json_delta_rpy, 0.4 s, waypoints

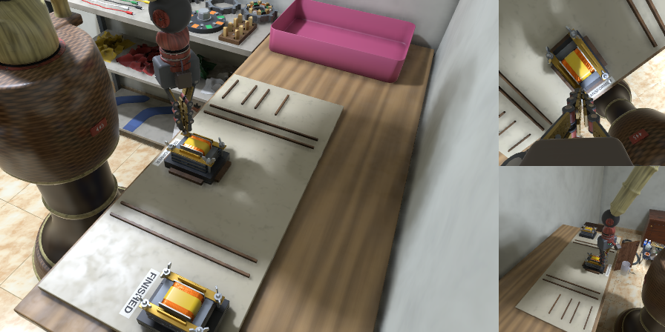R 452 43 102, 1 0 -100, -60 -80 0, 2. Base. Camera 875 -547 692, -26 64 -72, 91 41 4

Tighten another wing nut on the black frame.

{"arm": {"position": {"x": 3.8, "y": 2.8, "z": -1.5}, "rotation": {"roll": 0.5, "pitch": 0.2, "yaw": -42.3}, "grip": 0.00}}
